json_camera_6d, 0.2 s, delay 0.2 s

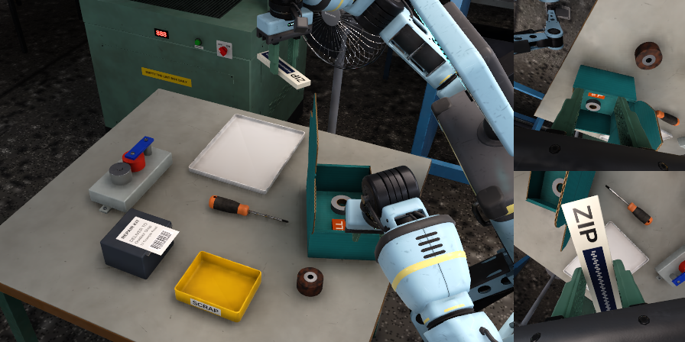R 57 -233 1209, -1 77 64, -85 33 -41, 35. L 214 122 1043, 3 43 90, -100 -3 5, 40. Base. Camera 948, 1 -77 -64
{"right": {"position": [0.057, -0.233, 1.209], "rotation": [0.525, 0.549, -0.650, -0.851, 0.330, -0.409], "gripper": 0.035}, "left": {"position": [0.214, 0.122, 1.043], "rotation": [-0.047, 0.901, -0.430, -0.998, -0.030, 0.047], "gripper": 0.040}, "base": [0.000, 0.000, 0.000]}

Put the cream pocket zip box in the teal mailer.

{"right": {"position": [0.158, -0.211, 1.179], "rotation": [0.306, 0.601, -0.738, -0.952, 0.193, -0.237], "gripper": 0.033}, "left": {"position": [0.214, 0.122, 1.043], "rotation": [-0.047, 0.901, -0.431, -0.998, -0.030, 0.046], "gripper": 0.040}, "base": [0.000, 0.000, 0.000]}
